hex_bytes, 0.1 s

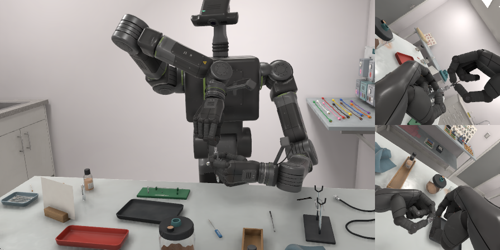R 64 298 936, -2 100 -5, -35 -6 -93, 0, tips 18 36 106, 19 54 108, 6 44 74, -10 40 66, -21 39 60. L 61 329 942, -69 -18 70, 71 0 70, 0, tips 18 -35 106, 19 -55 108, 7 -45 63, -10 -43 56, -22 -42 51. Base. Camera 502, -1 24 97, 100 4 0

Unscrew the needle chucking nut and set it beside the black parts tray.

8098077FF7FC820666FFF8008197F4800800800800800800800800800800800800800800800800800800FFF800800800800800800800800800800800800800800800800800800
